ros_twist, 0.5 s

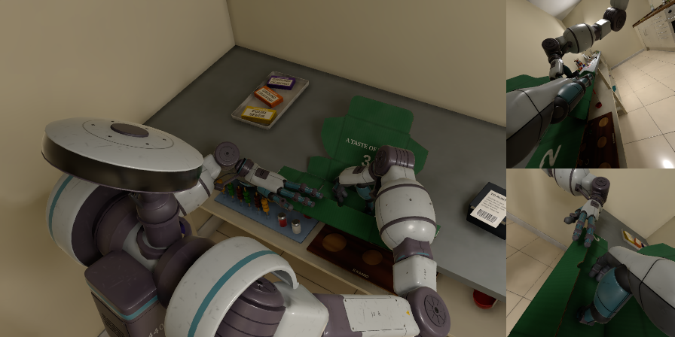R 647 40 882, 0 1 -100, -5 100 1, 75, tips 25 10 153, 30 105 155, 6 105 154. L 528 221 850, 13 -36 -92, -29 88 -38, 37, tips 73 -128 92, 38 -178 119, 4 -193 119. Base. Camera -254 -645 2215, 44 55 -71, 67 -73 -15

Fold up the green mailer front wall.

right_twist: {linear: {x: 0.000, y: 0.000, z: 0.000}, angular: {x: 0.00, y: 0.00, z: 0.00}}
right_gripper: {position: 0.074}
right_thumb: {thumb_x: 0.000, thumb_y: 0.000, thumb_z: 0.000}
right_index: {index_x: 0.000, index_y: 0.000, index_z: 0.000}
right_middle: {middle_x: 0.000, middle_y: 0.000, middle_z: 0.000}
left_twist: {linear: {x: -0.097, y: -0.005, z: 0.013}, angular: {x: 0.00, y: 0.00, z: 0.00}}
left_gripper: {position: 0.035}
left_thumb: {thumb_x: 0.000, thumb_y: 0.000, thumb_z: 0.000}
left_index: {index_x: 0.000, index_y: 0.000, index_z: 0.000}
left_middle: {middle_x: 0.003, middle_y: 0.005, middle_z: 0.009}
cmd_vel: {linear: {x: 0.000, y: 0.000}, angular: {z: 0.000}}
